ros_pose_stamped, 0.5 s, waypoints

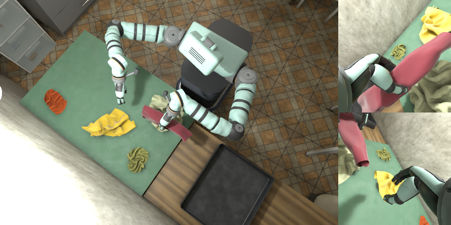R 597 -237 163, 0 0 -100, 91 42 0, 40, tips 13 13 104, 18 66 105, 4 66 105. L 585 9 132, 0 0 -100, -100 0 0, 40, tips 13 -4 104, 18 -56 106, 4 -57 106. Base. Camera 753 165 1245, -20 -15 -97, -57 82 -1
right_pose: {position: {x: 0.5973, y: -0.2372, z: 0.1630}, orientation: {x: 0.539, y: 0.842, z: 0.000, w: 0.000}}
right_gripper: {position: 0.0403}
right_thumb: {thumb_x: 0.0125, thumb_y: 0.0130, thumb_z: 0.1042}
right_index: {index_x: 0.0178, index_y: 0.0658, index_z: 0.1053}
right_middle: {middle_x: 0.0038, middle_y: 0.0659, middle_z: 0.1052}
left_pose: {position: {x: 0.5849, y: 0.0092, z: 0.1325}, orientation: {x: -0.707, y: 0.707, z: -0.001, w: 0.001}}
left_gripper: {position: 0.0403}
left_thumb: {thumb_x: 0.0129, thumb_y: -0.0038, thumb_z: 0.1043}
left_index: {index_x: 0.0176, index_y: -0.0564, index_z: 0.1057}
left_middle: {middle_x: 0.0039, middle_y: -0.0568, middle_z: 0.1055}
base: {forward: 0.0000, left: 0.0000, turn_left: 0.000}

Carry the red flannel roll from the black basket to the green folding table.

right_pose: {position: {x: 0.5970, y: -0.2381, z: 0.1630}, orientation: {x: 0.534, y: 0.846, z: 0.001, w: 0.000}}
right_gripper: {position: 0.0404}
right_thumb: {thumb_x: 0.0126, thumb_y: 0.0129, thumb_z: 0.1042}
right_index: {index_x: 0.0178, index_y: 0.0661, index_z: 0.1052}
left_pose: {position: {x: 0.5846, y: 0.0083, z: 0.1329}, orientation: {x: -0.707, y: 0.707, z: -0.001, w: 0.001}}
left_gripper: {position: 0.0261}
left_thumb: {thumb_x: 0.0138, thumb_y: -0.0218, thumb_z: 0.1033}
left_index: {index_x: 0.0170, index_y: -0.0474, index_z: 0.1024}
left_middle: {middle_x: 0.0040, middle_y: -0.0502, middle_z: 0.1032}
base: {forward: -0.0035, left: -0.1563, turn_left: -0.001}
